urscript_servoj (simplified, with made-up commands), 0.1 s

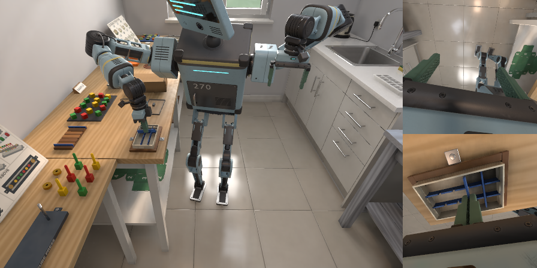R joints -25 125 44 126 -77 63 -42, 406 -261 49, -2 9 -100, -98 -19 1, 2. L joints 30 129 27 122 -43 90 -140, 332 320 299, 0 0 -100, 0 -100 0, 110. Torso joints 394. Base. Camera 1206 154 675, -78 -15 -60, -19 98 1
right: servoj([-0.4407, 2.1811, 0.7645, 2.1930, -1.3421, 1.1021, -0.7330])
right: rq_move(249)
left: servoj([0.5250, 2.2482, 0.4638, 2.1208, -0.7458, 1.5705, -2.4388])
left: rq_move(0)
set_torso([0.394])
set_base([0.000, 0.000, 0.0000])

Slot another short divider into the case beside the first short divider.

right: servoj([-0.4424, 2.2077, 0.7525, 2.2049, -1.3801, 1.0985, -0.6900])
right: rq_move(246)
left: servoj([0.5253, 2.2469, 0.4627, 2.1205, -0.7468, 1.5711, -2.4396])
set_base([0.000, 0.000, 0.0003])
